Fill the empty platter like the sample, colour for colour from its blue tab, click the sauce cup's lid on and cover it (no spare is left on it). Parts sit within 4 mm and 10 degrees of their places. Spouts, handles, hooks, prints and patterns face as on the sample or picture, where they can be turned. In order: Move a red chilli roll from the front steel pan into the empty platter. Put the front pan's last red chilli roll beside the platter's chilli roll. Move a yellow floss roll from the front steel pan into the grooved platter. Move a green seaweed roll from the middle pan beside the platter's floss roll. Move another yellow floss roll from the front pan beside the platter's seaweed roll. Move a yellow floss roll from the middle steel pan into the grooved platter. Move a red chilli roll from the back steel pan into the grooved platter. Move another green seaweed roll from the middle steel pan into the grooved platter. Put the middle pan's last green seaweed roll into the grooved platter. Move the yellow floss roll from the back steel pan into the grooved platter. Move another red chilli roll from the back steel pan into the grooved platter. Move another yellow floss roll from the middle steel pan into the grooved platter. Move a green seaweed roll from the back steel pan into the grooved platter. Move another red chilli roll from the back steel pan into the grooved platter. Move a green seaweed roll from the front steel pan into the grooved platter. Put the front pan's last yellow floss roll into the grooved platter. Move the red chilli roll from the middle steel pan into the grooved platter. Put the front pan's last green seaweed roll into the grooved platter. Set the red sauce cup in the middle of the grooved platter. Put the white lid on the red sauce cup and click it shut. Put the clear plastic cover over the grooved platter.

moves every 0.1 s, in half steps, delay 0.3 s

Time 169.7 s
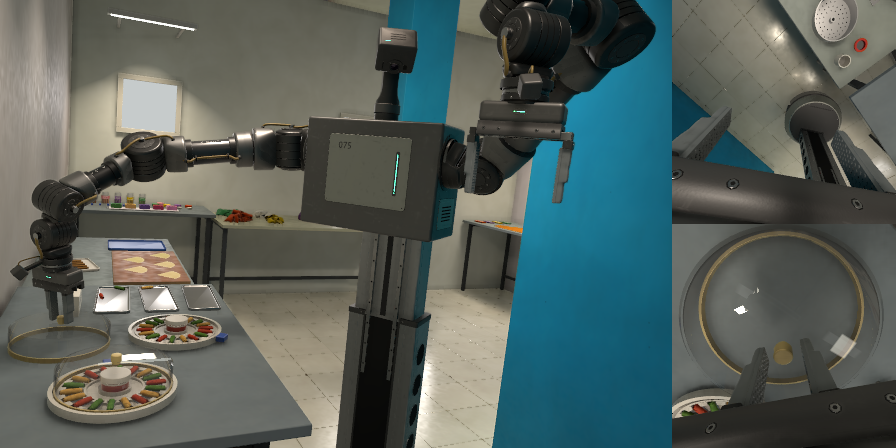C507 R347614555505599511406500535033e381513585 L564511438500600500413500549110e611438479

hold
R500498500
R500488500
R500474500
R504452502
R514436507e486452533
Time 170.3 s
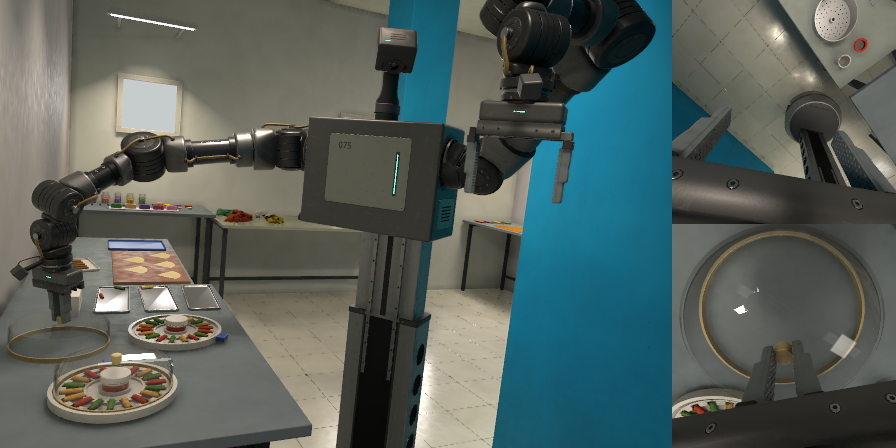C507 R347614555505599511406500535019e381513585 L564511438500600500413500549110e611438479

R541438521500504500500e483446561
R570448538500508500500
R588468549500512500500
R597488555502514499500
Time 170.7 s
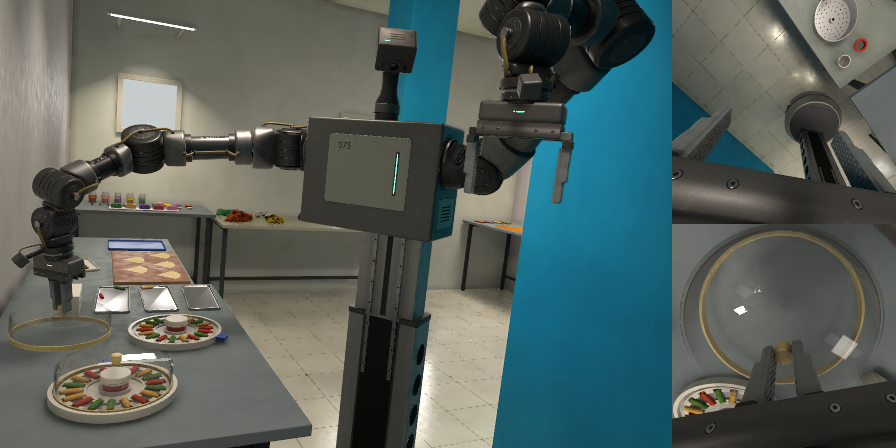C507 R348605555504599511406500535019e379507590 L564511438500600500413500549110e611438479

R600498555500516497500
R599500553500516497500
R599500553502514499500
R599502553502514499500
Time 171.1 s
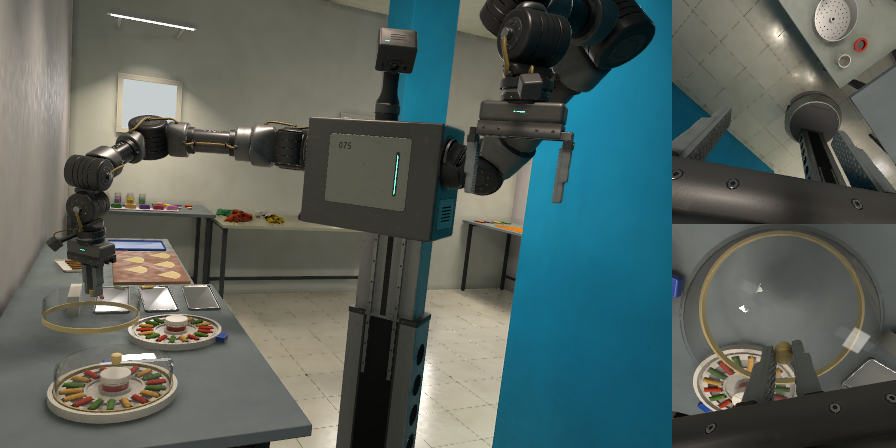C507 R365598564504599511409499542019e376501608 L564510438500600500413500549110e611438479

R600504555500516500500
R597508555499516498500
R581520545500514497500e504508523
R565530535502514499500
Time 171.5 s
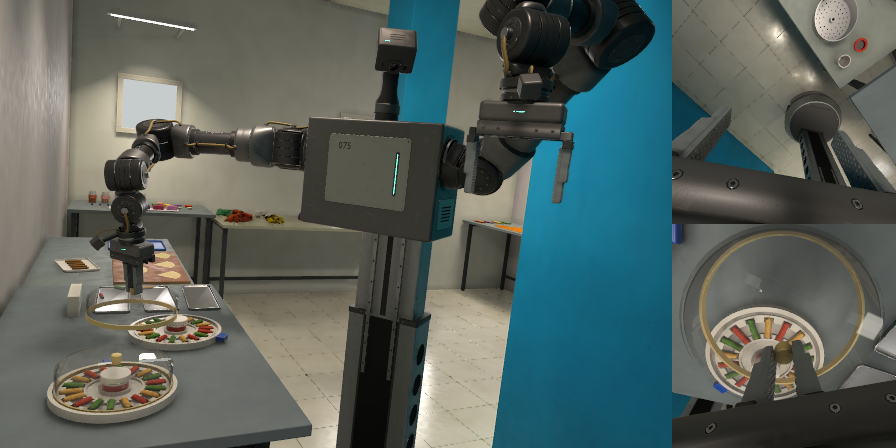C507 R385598575506599510414499552019e377502622 L564511438500600500413500549110e611438479

R545528523502514499500
R528522515502510499500
R512512508500506500500
R505504503
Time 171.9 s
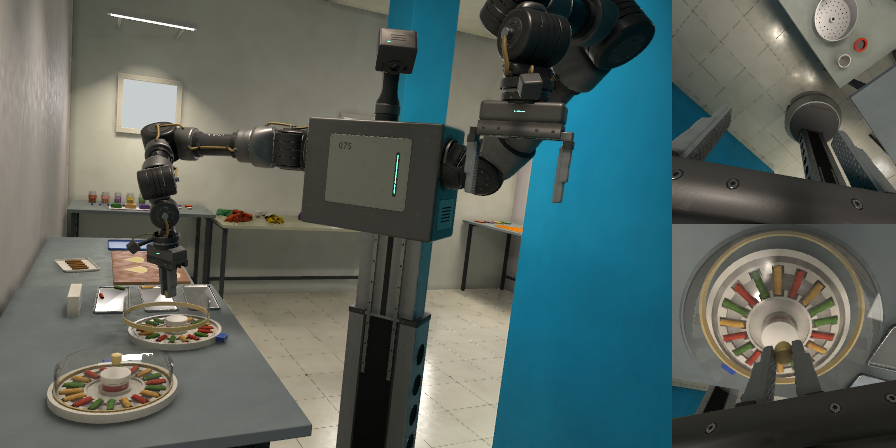C507 R403602585507599509421499561019e378504627 L564510439500600500413500549110e611438480

hold
hold
R500510500
R500520500
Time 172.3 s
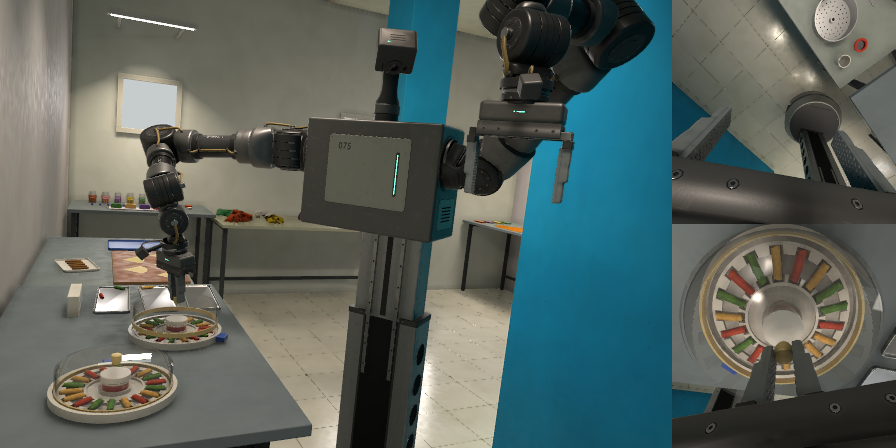C507 R406605587507599509424500565019e378506628 L564510438500600500413500549110e611438480

R500520500
R502514499499500498500
R500510500
R501508502
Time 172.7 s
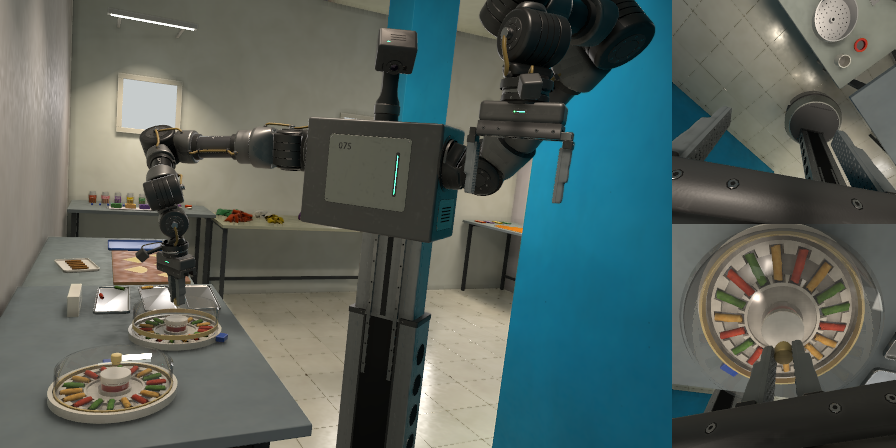C507 R407607587507599509424499565019e378507627 L564511438500600500413500549110e611438480

R500506500
R500504500500500500513
R500502500
hold
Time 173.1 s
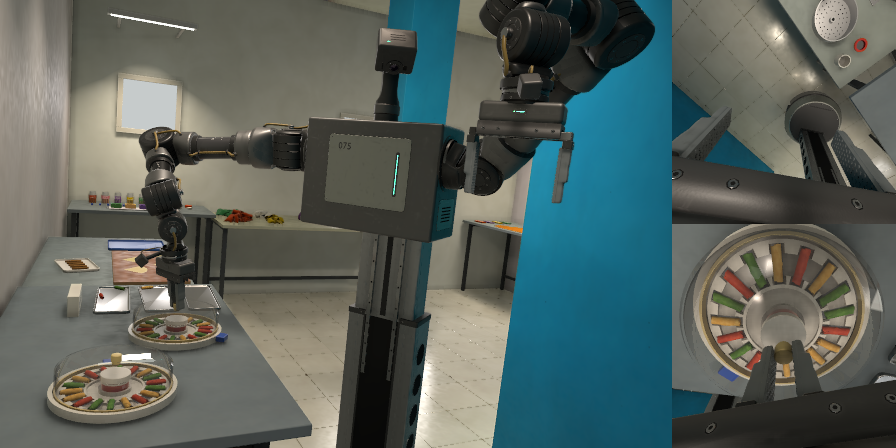C507 R407610587508599509424500565019e378508626 L564510438500600500413500549110e611438480

hold
R500498500
R500486500
R500472500500500500538
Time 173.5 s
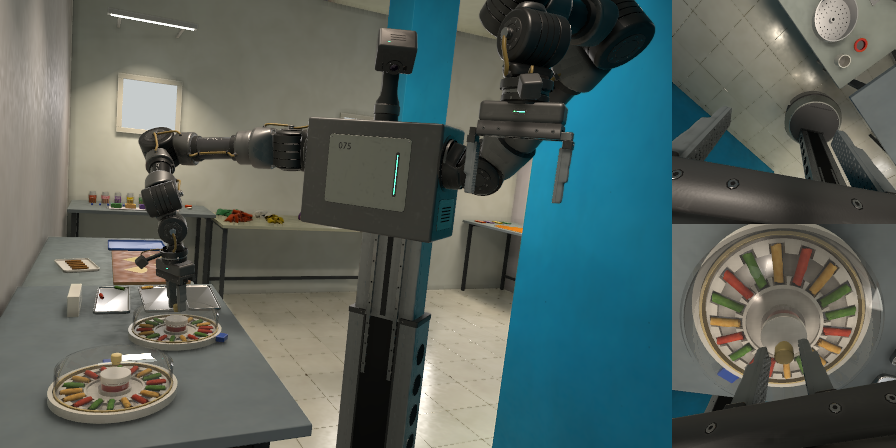C507 R407611587508599509424500565032e378508626 L564511438500600500413500549110e611438480

R499452498498500501500
R499438498497500505500
R495430497495500507500
R489432493494500505500
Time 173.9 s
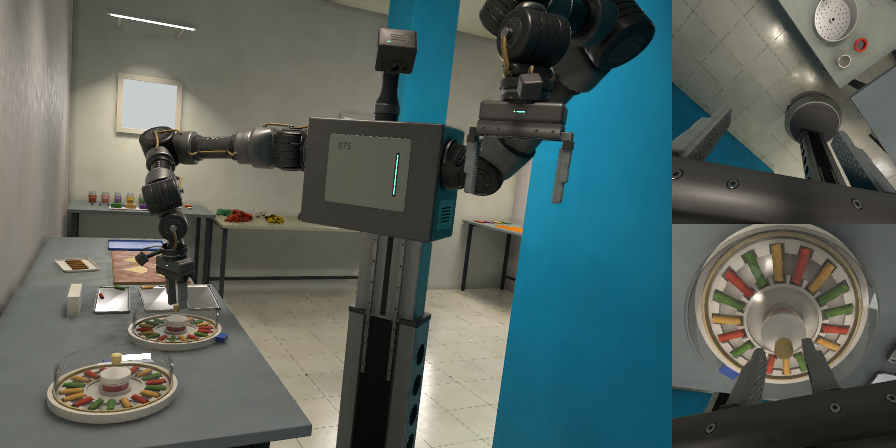C507 R406608587508599509424500565046e378507627 L564511438500600500413500549110e611438480

R476442484494500505500
R464458478492500506500
R462476477494500505500
R468492480495500504500
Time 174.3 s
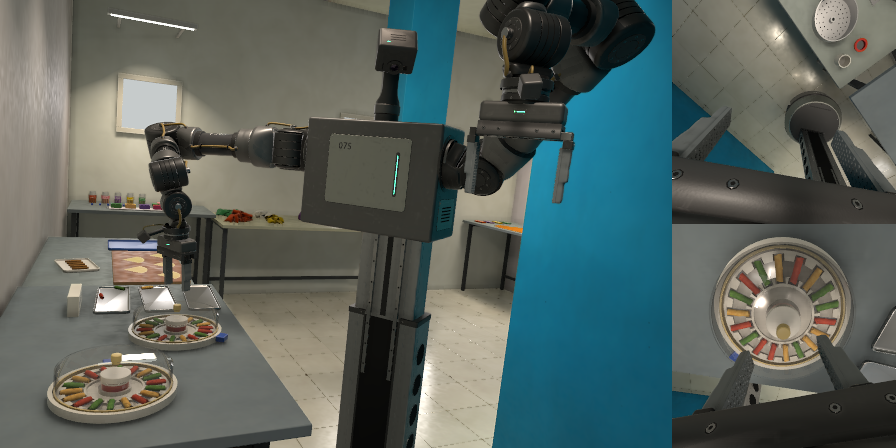C507 R406596586505600506424500565070e379503633 L564511438500600500413500549110e611438480

R481500490
R495500497498500501500
hold
hold
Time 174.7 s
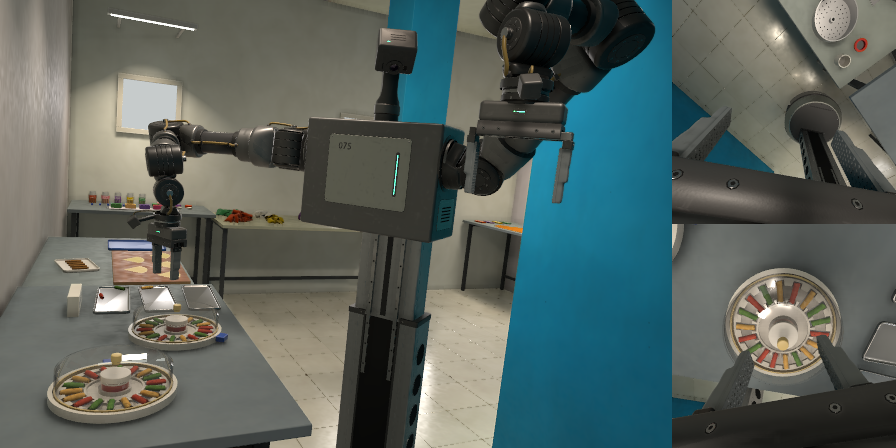C507 R398588582501600501424500565070e379501635 L564511438500600500413500549110e611438480

hold
hold
hold
hold
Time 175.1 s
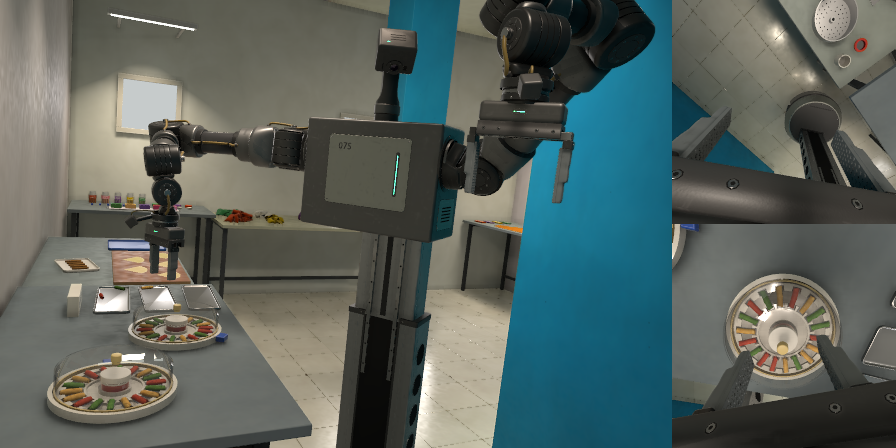C507 R397588581500600500424500565070e379501635 L564510438500600500413500549110e611438480

R500500500
hold
hold
hold
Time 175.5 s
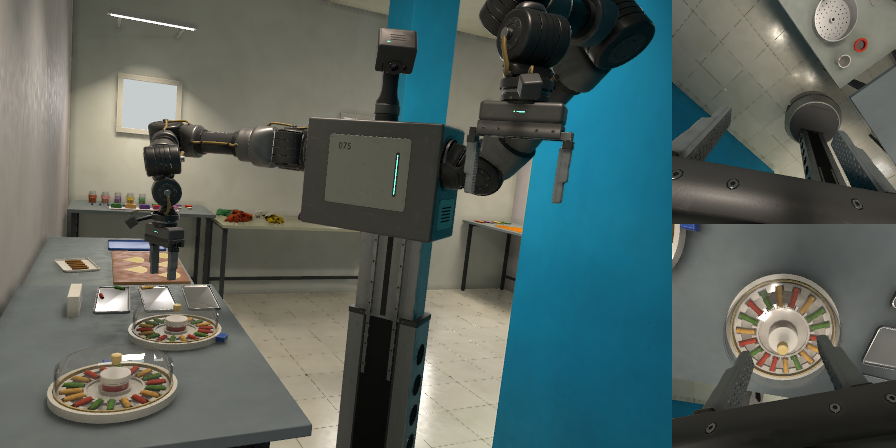C507 R397588581500600500424500565070e379501635 L564511438500600500413500549110e611438480

hold
hold
hold
hold
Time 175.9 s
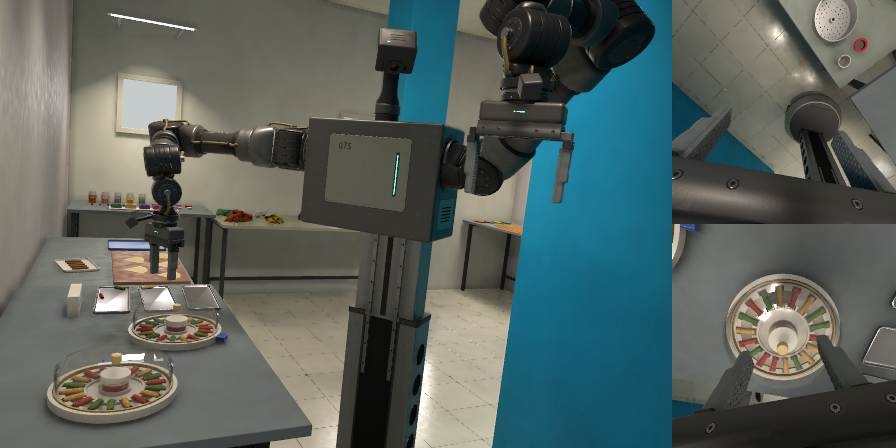C507 R397588581500600500424500565070e379501635 L564511438500600500413500549110e611438480

done
